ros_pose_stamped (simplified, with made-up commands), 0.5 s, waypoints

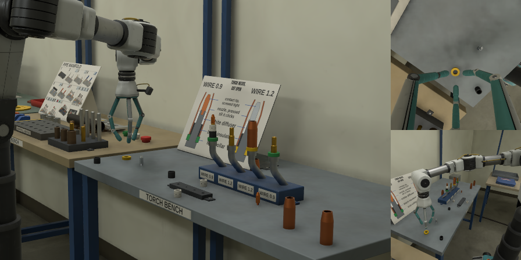R 595 150 76, -1 0 -100, -100 1 1, 41, tips 0 -27 199, 24 13 199, -23 13 199. Base. Camera -817 -1570 482, 70 69 -17, 70 -71 1
pose: {position: {x: 0.5954, y: 0.1498, z: 0.0755}, orientation: {x: 0.705, y: -0.709, z: -0.001, w: 0.003}}
gripper: {position: 0.0410}
thumb: {thumb_x: 0.0000, thumb_y: -0.0267, thumb_z: 0.1991}
index: {index_x: 0.0236, index_y: 0.0135, index_z: 0.1994}
middle: {middle_x: -0.0231, middle_y: 0.0134, middle_z: 0.1991}
base: {forward: 0.0000, left: 0.0000, turn_left: 0.000}

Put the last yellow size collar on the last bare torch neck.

pose: {position: {x: 0.5951, y: 0.1541, z: 0.0129}, orientation: {x: 0.707, y: -0.707, z: 0.002, w: -0.001}}
gripper: {position: 0.0411}
index: {index_x: 0.0237, index_y: 0.0135, index_z: 0.1994}
middle: {middle_x: -0.0228, middle_y: 0.0141, middle_z: 0.1991}
